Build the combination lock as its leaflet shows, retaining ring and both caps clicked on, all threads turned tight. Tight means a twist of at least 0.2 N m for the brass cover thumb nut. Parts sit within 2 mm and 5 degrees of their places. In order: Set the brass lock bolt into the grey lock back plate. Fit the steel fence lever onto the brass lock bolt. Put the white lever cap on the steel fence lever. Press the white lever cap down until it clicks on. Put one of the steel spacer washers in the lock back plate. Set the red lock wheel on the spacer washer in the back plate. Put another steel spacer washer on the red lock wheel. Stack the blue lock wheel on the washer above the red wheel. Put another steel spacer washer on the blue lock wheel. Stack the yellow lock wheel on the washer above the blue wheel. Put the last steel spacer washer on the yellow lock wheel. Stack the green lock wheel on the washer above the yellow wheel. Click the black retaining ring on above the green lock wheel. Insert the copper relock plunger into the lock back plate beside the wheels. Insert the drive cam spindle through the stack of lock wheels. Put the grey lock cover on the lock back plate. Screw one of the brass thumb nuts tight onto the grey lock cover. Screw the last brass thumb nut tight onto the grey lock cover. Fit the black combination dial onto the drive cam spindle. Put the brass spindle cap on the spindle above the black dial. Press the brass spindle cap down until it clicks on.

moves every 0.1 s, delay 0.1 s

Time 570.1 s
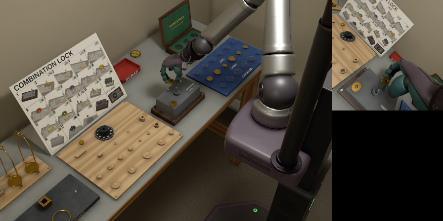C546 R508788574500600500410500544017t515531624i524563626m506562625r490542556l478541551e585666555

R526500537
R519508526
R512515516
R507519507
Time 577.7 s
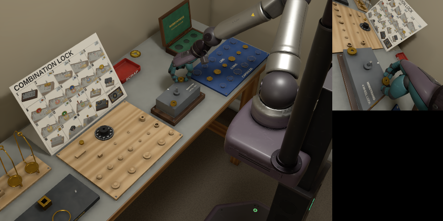C546 R517799587500600500400500506027t515526624i524567625m505568625r490541559l478540553e609690568

R501499500500462500500r500500503
R501499500500448500500r500500502l500500503
R501499500500440501500r500500502
R500499500500435501500r500500502l500500502
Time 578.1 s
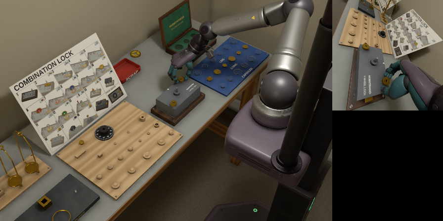C546 R517799587501600500407501463027t515526624i524568625m506568625r490541563l478539558e615705572

R500499499500434500500r500500502
R500499499500434500500
R500499498499434499500
R499499498499433499500
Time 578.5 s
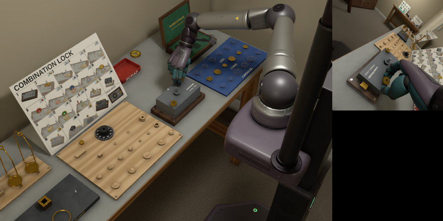C546 R517799588499600501458501409027t515526624i524568625m506568625r490541565l478539560e603719577

R499499498500433499500
R499499499500433499500
R499498499501434499500
R499498499501434499500e451484494
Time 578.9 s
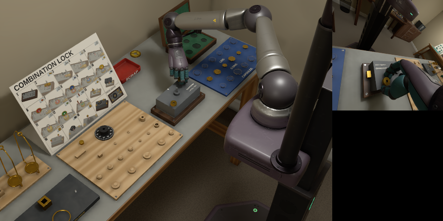C546 R517799588499600500533500405027t515526624i524568625m506568625r490541565l478539560e583721579

R499498498501434499500e458477492
R499498498501433499500e462467489
R500498499501433499500
R500498499501433499500
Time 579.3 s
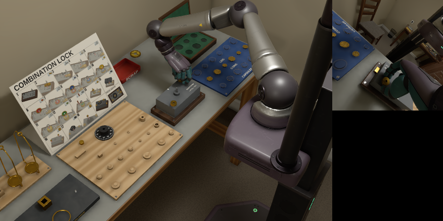C546 R516799587499600500589501454027t515526624i524568625m506568625r490541565l478539560e570714577

R501499499501434499500
R500499499501434500500
R500499499500434500500
R501499499500434499500
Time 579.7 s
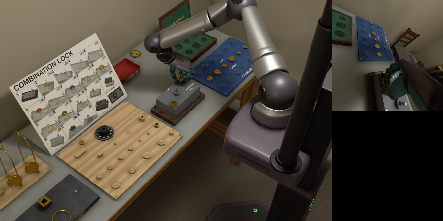C546 R516799587499600500596501529027t515526624i524568625m506568625r490541565l478539560e566704574

R501499498500434499500
R501499498501434500500e530473495
R501499498500434500500
R501499498500434500500
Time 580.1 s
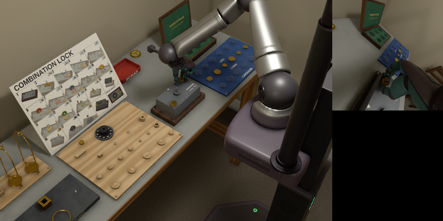C546 R516799587500600500549500587027t515526624i524568625m506568625r490541565l478539560e573695572

R501499498500434500500e549479493
R502499498500434501500
R502499499500434501500
R502499499500434501500e544484488
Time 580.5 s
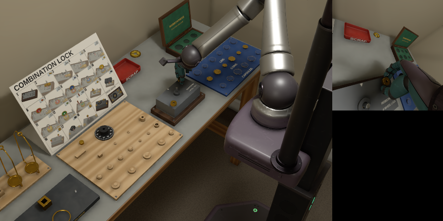C546 R516799587501600500474500597027t515526624i524568625m506568625r490541565l478539560e588687570

R502499499500437501500
R502498500500444501500
R502498500500457502500
R501498501500475501500
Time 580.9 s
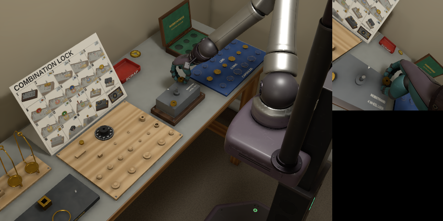C546 R517799587501600500418501557027t515526624i524568625m506568625r490541565l478539560e598681566

hold
hold
hold
R501499499
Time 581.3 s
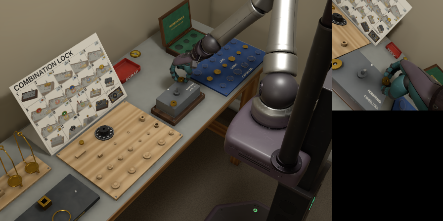C546 R517799587500600500410500544027t515526624i524568625m506568625r490541565l478539560e596678564

Rt500505500i500495500m500495500
hold
Ri500495500m500495500
Ri500500499m500500499
Rt500505499i499496499m500496499l501500499
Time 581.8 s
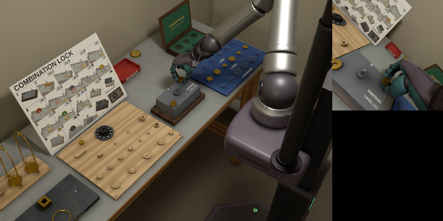C546 R517799587500600500410500544021t515529624i524565625m506565626r490541565l478539560e597678564

Rt501512496i499493498m500493497r500500497l501500497
R500499499500502500500t501516495i499490498m499491497
R500499499500515500500m499491496r500500497l501500497
R500499499500530500500t502516495r500500497l501500498e512517508
R500500499500546500500m500492497l501500498
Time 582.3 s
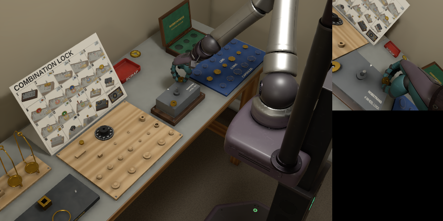C546 R517799587500600500414500552017t514531624i524563625m506563625r490540562l479539556e597679564

R500499499500557500500r500500497l500500498
R500499499500564500500e471521515
R500499499501566500500i498492497r500501497l500500498
R500500499501567500500e451520513
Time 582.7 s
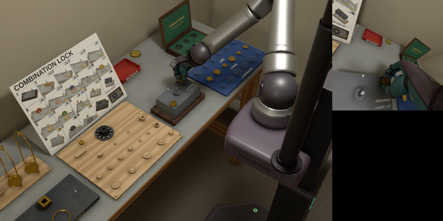C546 R517799587500600499462501593017t514530624i524562625m506562625r490540559l479539554e596686569

R500499499501567499500
R500499499500567499500r500501499l500501499e451524508
R500499499500566499500
R500499499500566499500
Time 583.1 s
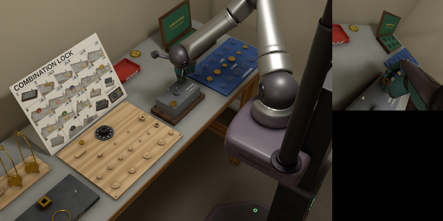C546 R516799587499600500537501593017t514530624i524562625m506562625r490542557l479540552e580692572

R500499499500567499500t504517495r499501499l500501499e467530505
R500499499500567499500
R500499499500567499500
R500499499499567499500
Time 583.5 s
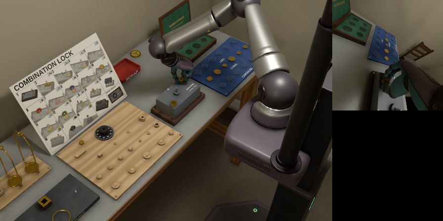C546 R516799587499600500591501541017t515530624i524562625m506562625r490542556l478541551e569701574

R500500500499567500500
R501500500500566500500
R501499500500566500500
R501499500500566500500e519520507
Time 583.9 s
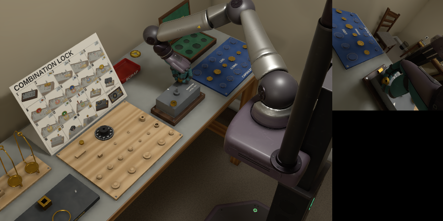C546 R516799587500600500594500466017t515530624i524563625m506562625r489542556l478541551e566710575

R501499500499566500500
R502499500499566500500
R502500500499566500500
R502499500500567501500
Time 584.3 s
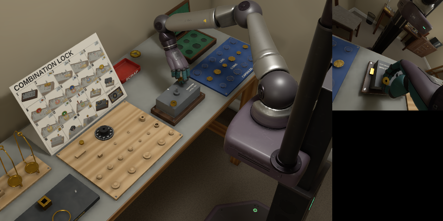C546 R516799587500600500545500411017t515530624i524562625m506562625r489542556l478541551e574715578

R502499499500567501500
R502499499500567501500e563495497
R502500499500567500500e567499493
R502499499500567501500
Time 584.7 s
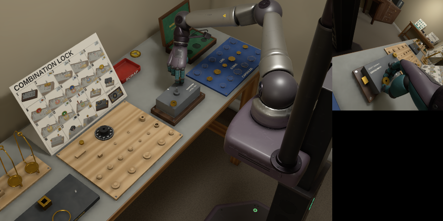C546 R516799587500600501470501405017t515530624i524562625m506562625r489542556l478541551e591715578

R501499499500566501500
R502499499500566501500e551478482
R501499498500565501500
R501499498501560501500
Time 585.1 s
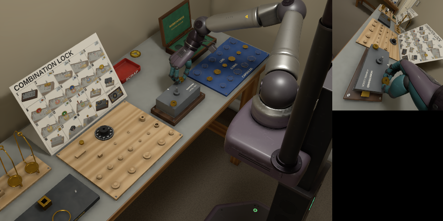C546 R517799588501600500412501452017t515531624i524563625m506562625r489542556l478541551e610710575

R501499498501552501500
R501499498501534502500
R501499498501518502500
hold
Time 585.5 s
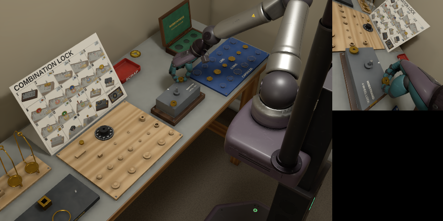C546 R517799587500600499400500504017t515530624i524563625m506562625r489542556l478541551e611694569

hold
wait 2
Rt501509498i499496499m500497499
Rt501500500i500499500m500499500
Rt500498500i500502500m500502500
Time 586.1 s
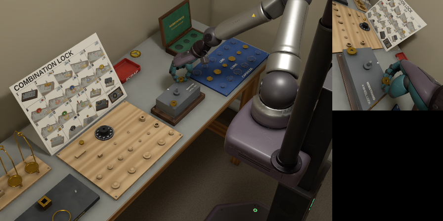C546 R517799587500600500400500507019t515530624i524563625m506563625r489542556l478541551e610691569

Rt500496500i500504500m500504500
hold
Rt500499500i500502500
Rm500501500r500500503l500500502
Rt500499500m500501500r500499504l500499503
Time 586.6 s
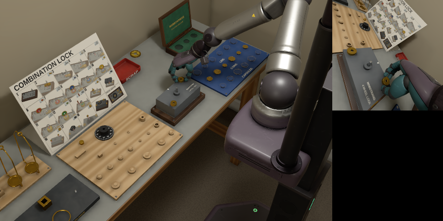C546 R517799587500600500400500507026t515526624i524567625m506567625r489542556l478541551e610691569

R500499499500492499500t500499500r501497504l501498506
R500499499500478500500r500499505
R500499500500462500500r500499505l500500503
R502499500500448500500r500501503l500500502
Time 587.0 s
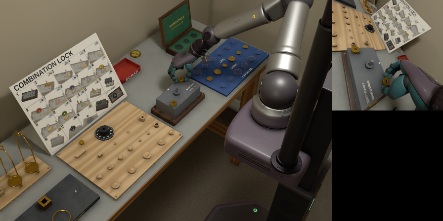C546 R516799587500600500400500493027t515526624i524567625m506568626r490540562l478539557e612695570

R501499500500439500500r500500502
R501499500500435500500r500500502l501500501
R500499499499434500500l501500501
R500499499499434500500
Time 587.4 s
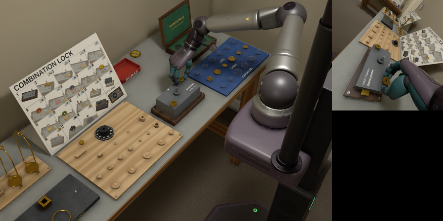C546 R517799588500600501427501432027t515526624i524567625m506568626r490540566l479539559e612715575

R499499498499434500500
R499499498500433500500
R499499498500433499500
R499499499500433499500
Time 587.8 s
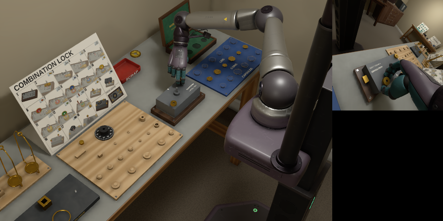C546 R517799588499600500495500400027t515526624i524567625m506568626r490540566l479539559e593721579

R499499499500434499500
R499498499501434499500e452484494
R499498498501434499500e456472491
R500498498502433499500e462464489
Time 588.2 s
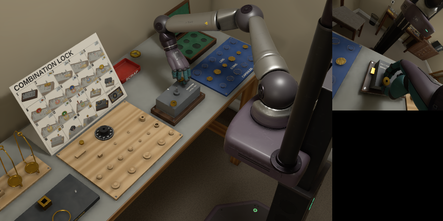C546 R517799587499600499565500424027t515526624i524567625m506568626r490540566l479539559e576720578

R500498499501433499500
R500498499501433499500
R500498499501434499500
R500499499501434500500
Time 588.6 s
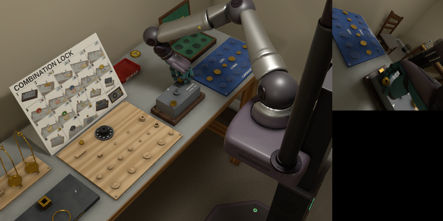C546 R516799587499600500600501491027t515526624i524567625m506568626r490540566l479539559e566709575

R500499499500434500500
R501499499500434499500
R501499498500434499500e523472495
R501499498501434500500
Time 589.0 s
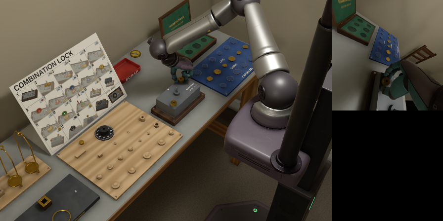C546 R516799587500600500578500563027t515526624i524567625m506568626r490540566l479539559e569700573

R501499498500434500500e537475495
R502499498500434500500
R502499498500434501500e549480493
R502499498500434501500
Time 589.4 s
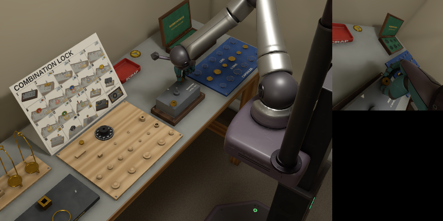C546 R516799587501600500512500599027t515526624i524567625m506568626r490540566l479539559e580691571

R501499498500434501500e551485490
R501499499500434501500
R502499500500438501500
R502499500500444501500
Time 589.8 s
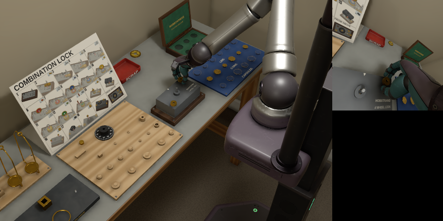C546 R516799587501600500440501580027t515526624i524567625m506568626r490540566l479539559e595685568

R502498500500457501500
R502498501500475501500
hold
hold
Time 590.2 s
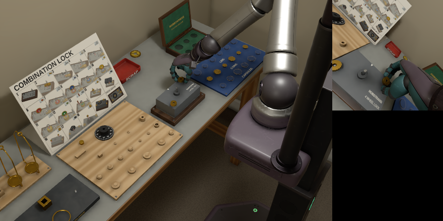C546 R517799587501600500411500545027t515526624i524567625m506568626r490540566l479539559e597679564

hold
R500499499
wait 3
R499500499
hold
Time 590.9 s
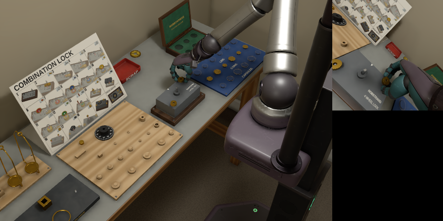C546 R517799587500600500410500544027t515526624i524567625m506568626r490540566l479539559e597678564

hold
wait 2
Rt500505500i500495500m500495500
hold
Rt500505500i499495500m500494500
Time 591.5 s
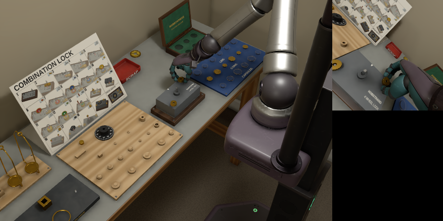C546 R517799587500600500410500544025t515527624i524566625m506567626r490540566l479539559e596679565

Rt500503499i499499499m500498499
Rt501509497i499497498m500496497r500500498l500500498
Rt501516495i499494498m500493496r500500497
R501499499500508500500t501516495i499493498r500500497l501500497
R500498499500522500500m500493497r500500497e512513506
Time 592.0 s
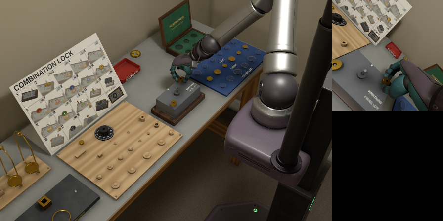C546 R517799587500600500410500544018t515530624i524563625m506563625r490540564l479539558e596679565

R500499499500538500500i499493498m500492497r500500497l501501498
R500499499500552500500r500500497l500500498
R500499499500561500500t503516495r500500497l500500498
R500499499501565500500e463519514
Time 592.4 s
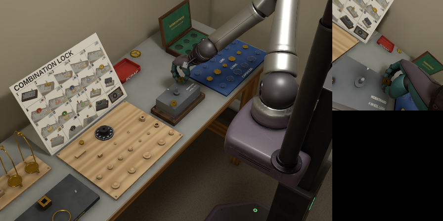C546 R516799587500600499431501573018t514530624i524562625m507563625r490540561l479540555e599684567

R500499499501566500500m499492497r500501497l500501498
R501498499501567499500e451521511
R501499499500567499500
R501499499500567499500r500501499l500501498
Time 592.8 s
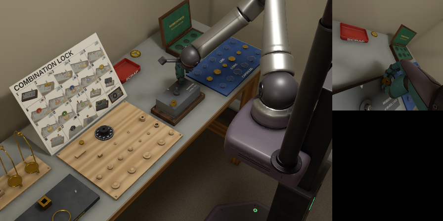C546 R516799587499600499499501600017t514530624i524562625m506563625r490541558l479541553e586690571

R500499499500566499500
R500499498500566499500e464529505
R500499498500567499500r499501499
R500499498500567499500
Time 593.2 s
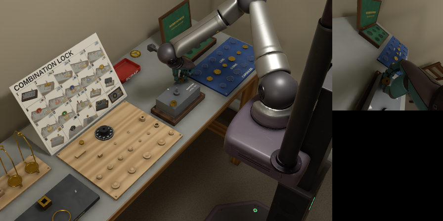C546 R516799587499600500569501573017t515530624i524562625m506563625r490542557l478542551e572698573

R500499499499567499500
R500499499499566500500
R500499499499566500500
R500499499500566500500
